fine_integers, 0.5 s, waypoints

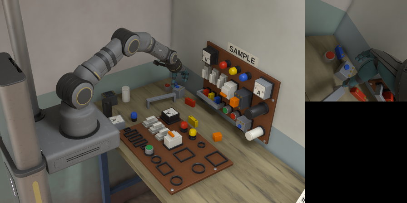R 646 181 78, -1 1 -100, 96 28 -1, 72, tips 13 -3 104, 18 81 105, 3 82 105. Base. Camera -361 -1138 1081, 45 70 -56, 84 -54 0
64593,18087,7769,-18716,-25069,-38,7208,1319,-340,10449,1750,8088,10513,335,8168,10540,0,0,0

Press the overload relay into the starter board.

65105,18684,6641,-18693,-25204,-24,7205,1393,-329,10439,1758,8150,10551,334,8148,10541,-18,13,0
